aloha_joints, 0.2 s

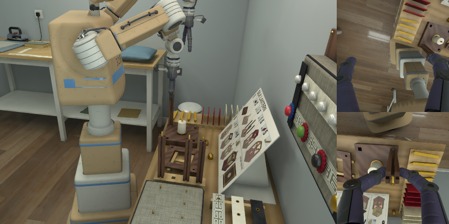R joints 116 -14 -115 88 -60 26 119, 337 5 187, -1 -1 -100, 27 96 -1, 16, tips 0 -17 145, 0 15 146. L joints 141 5 -135 77 -66 57 -117, 434 189 380, 0 0 -100, 0 -100 0, 126, tips 0 75 146, 0 -74 147. Torso joints 597. Base. Camera 127 -1153 668, 15 89 -43, 99 -15 3
[2.465, 0.089, -2.356, 1.348, -1.157, 0.998, -2.035, 1.00, 0.000, 0.075, 0.146, 0.000, -0.074, 0.147, 2.016, -0.252, -2.008, 1.528, -1.041, 0.451, 2.082, 0.12, 0.000, -0.017, 0.145, 0.000, 0.015, 0.146, 0.597, 0.000, 0.000, 0.000]

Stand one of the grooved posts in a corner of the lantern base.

[2.465, 0.089, -2.356, 1.348, -1.157, 0.998, -2.035, 1.00, 0.000, 0.075, 0.146, 0.000, -0.074, 0.147, 2.008, -0.255, -2.012, 1.524, -1.039, 0.444, 2.080, 0.01, 0.000, -0.002, 0.139, 0.000, -0.006, 0.136, 0.597, 0.000, 0.000, 0.000]
